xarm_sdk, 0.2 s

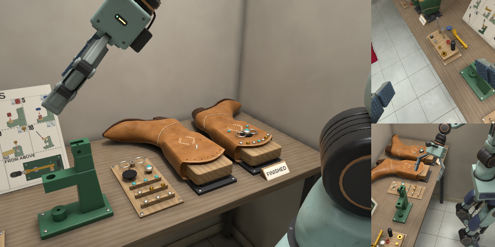R 425 199 1197, 39 56 -73, 82 -57 0, 138. Base. Camera -23 380 1345, 63 -65 -42, -72 -69 0
arm.set_servo_cartesian([424.9, 199.2, 1196.7, 179.7, -43.4, 55.4])
arm.set_gripper_position(850)
base.move(0.0, 0.0, 0.0)

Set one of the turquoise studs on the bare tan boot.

arm.set_servo_cartesian([425.8, 211.2, 1146.7, 178.1, -38.4, 62.9])
